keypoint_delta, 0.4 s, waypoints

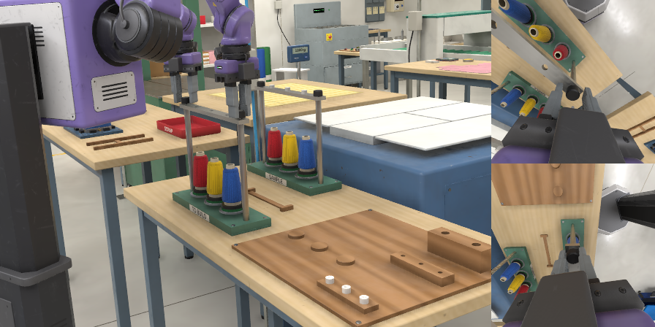R -29 253 1477, 0 100 0, -79 0 -61, 24. L -179 254 1747, 0 100 0, -89 0 46, 40. Base. Camera 534, -1 25 97, 100 6 0

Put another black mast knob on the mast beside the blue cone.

R500502501509501507490500490 L501500501503501497495501502 B500500500
